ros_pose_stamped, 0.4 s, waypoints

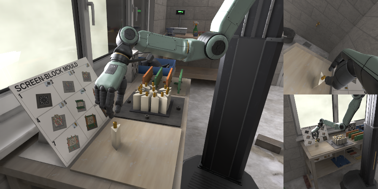R 573 -326 155, 3 0 -100, 99 13 3, 10, tips 20 36 148, 21 77 150, 8 52 90, -13 48 80. Base. Camera 1012 54 466, -78 -48 -40, -53 84 2
pose: {position: {x: 0.5733, y: -0.3262, z: 0.1548}, orientation: {x: 0.658, y: 0.753, z: 0.012, w: 0.011}}
gripper: {position: 0.0096}
thumb: {thumb_x: 0.0200, thumb_y: 0.0359, thumb_z: 0.1483}
index: {index_x: 0.0210, index_y: 0.0772, index_z: 0.1500}
middle: {middle_x: 0.0078, middle_y: 0.0521, middle_z: 0.0895}
ring: {ring_x: -0.0133, ring_y: 0.0484, ring_z: 0.0798}
base: {forward: 0.0000, left: 0.0000, turn_left: 0.000}

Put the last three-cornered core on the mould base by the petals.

pose: {position: {x: 0.5728, y: -0.3264, z: 0.1112}, orientation: {x: 0.659, y: 0.752, z: 0.012, w: 0.011}}
gripper: {position: 0.0054}
thumb: {thumb_x: 0.0190, thumb_y: 0.0399, thumb_z: 0.1483}
index: {index_x: 0.0210, index_y: 0.0732, index_z: 0.1500}
middle: {middle_x: 0.0082, middle_y: 0.0517, middle_z: 0.0894}
ring: {ring_x: -0.0133, ring_y: 0.0483, ring_z: 0.0799}
base: {forward: 0.0001, left: 0.0001, turn_left: 0.000}
